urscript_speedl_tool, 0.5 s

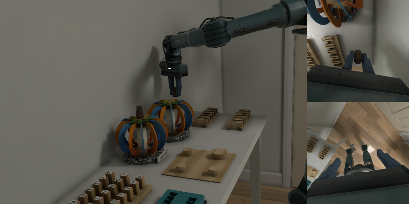R 633 112 1678, 0 100 0, 89 0 46, 110. L 62 393 1505, -1 100 -1, -69 0 72, 25. Base. Camera 518, -2 27 96, 100 8 0

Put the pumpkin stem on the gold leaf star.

speedl(in_tool([0.000, 0.000, 0.000, 0.00, 0.00, 0.00]), a=5) # right
rq_move(0) # right
speedl(in_tool([0.177, -0.119, -0.074, 0.01, -0.01, -0.65]), a=5) # left
rq_move(212) # left
set_base([0.000, 0.000, 0.000])
